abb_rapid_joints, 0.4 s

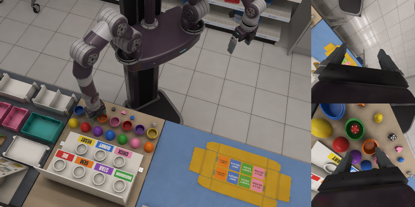R joints 72 26 67 87 -7 1 -74, 139 -437 74, -1 1 -100, -16 99 1, 70. L joints 14 0 1 127 0 52 -14, 324 256 424, 0 0 -100, 0 100 0, 94. Torso joints 845. Base. Camera 850 -556 1405, -41 28 -87, 52 85 3
T_ROB_R: MoveAbsJ [72.2,26.2,66.5,87.2,-6.9,0.8,-74.4], vmax, fine, tool0;
T_ROB_R: g_MoveTo 69.6;
T_ROB_L: MoveAbsJ [14.4,-0.2,0.9,126.8,-0.1,52.4,-14.4], vmax, fine, tool0;
T_ROB_L: g_MoveTo 94.0;
Set_torso [844.7];
Set_base [0.0,0.0,0.0];

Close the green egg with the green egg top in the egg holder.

T_ROB_R: MoveAbsJ [51.1,31.9,58.0,91.3,3.5,-0.5,-55.9], vmax, fine, tool0;
T_ROB_L: MoveAbsJ [14.5,-0.4,1.6,126.3,0.0,52.6,-14.5], vmax, fine, tool0;
